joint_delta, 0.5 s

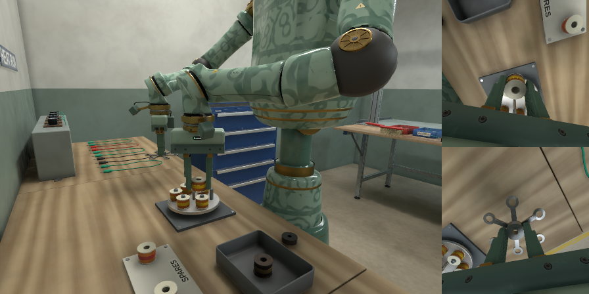R joints 44 26 -72 84 78 -97 89, 418 -136 111, 1 0 -100, -10 -100 0, 27. L joints 26 34 -56 102 73 -107 -17, 348 185 111, 0 0 -100, 98 -22 0, 32. Torso joints 511. Base. Camera 437 715 320, -25 -94 -23, -97 25 1

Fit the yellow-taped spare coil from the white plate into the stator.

R501500500502501498501473 L476411448540468416640468
